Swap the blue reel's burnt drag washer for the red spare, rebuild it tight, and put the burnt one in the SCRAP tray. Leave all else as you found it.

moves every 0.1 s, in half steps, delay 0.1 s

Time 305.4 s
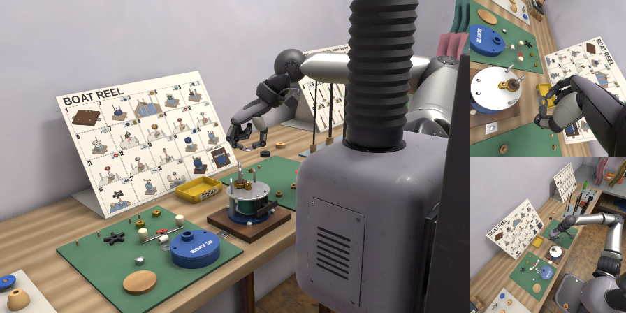C521 R505576461500600500400500507010t514523591i515554592m506537556r491534550e601540447

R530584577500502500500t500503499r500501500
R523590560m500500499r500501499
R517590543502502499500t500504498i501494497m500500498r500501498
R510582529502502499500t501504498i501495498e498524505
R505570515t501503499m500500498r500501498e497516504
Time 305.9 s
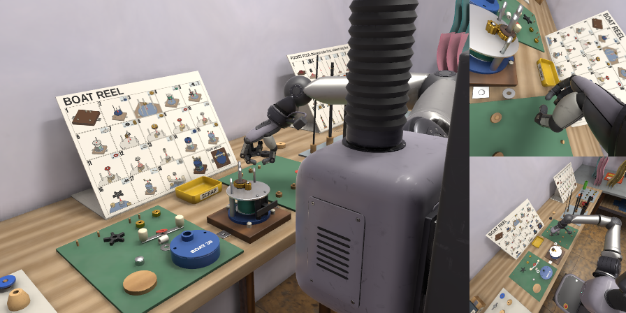C521 R511593477500600499400500508005t514526590i515549590m506537555r491535549e602547447

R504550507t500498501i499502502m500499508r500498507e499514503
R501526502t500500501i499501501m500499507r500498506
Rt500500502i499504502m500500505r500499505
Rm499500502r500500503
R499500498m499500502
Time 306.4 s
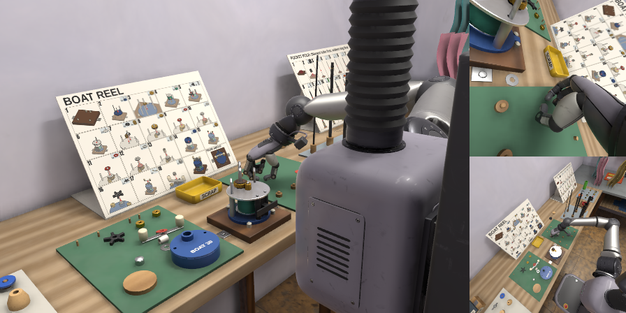C521 R512604479500600500400500509003t515527590i515549591m506536561r491534554e602549448

hold
Rt500499500i500502500
R499500498t499491500i499509500
R499504498i499509500
R499508498
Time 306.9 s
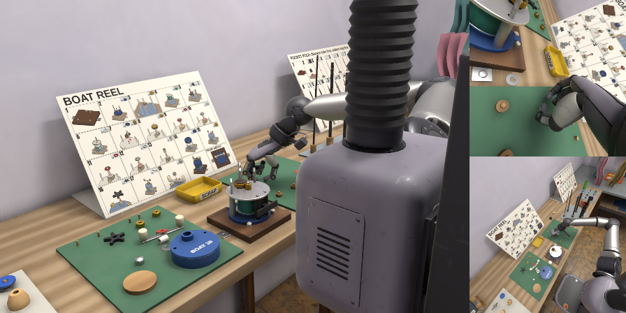C521 R512604479500600500400500509006t515526591i515553592m505536562r491534556e602549448

R499510498
R499510498
R499510498
R499510498
R499510498
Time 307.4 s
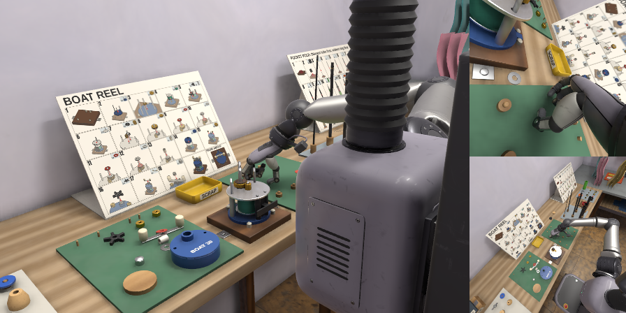C521 R512606479500600500400500509017t514519591i514560592m505536563r491534556e601549448

R500510500
R500510500
R497510499
R499510498
R499508498
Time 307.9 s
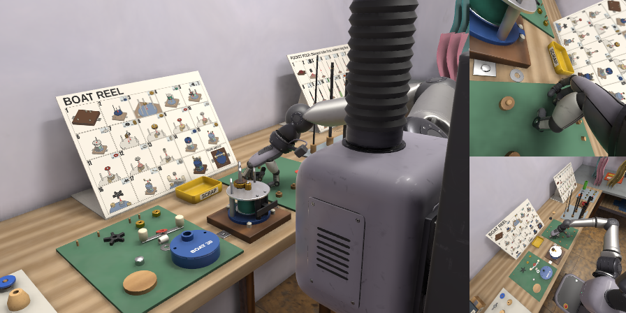C521 R512608479500600500400500509017t514519591i514560591m505536563r491534556e601550448

R499498498
hold
hold
Ri499501501
hold
hold
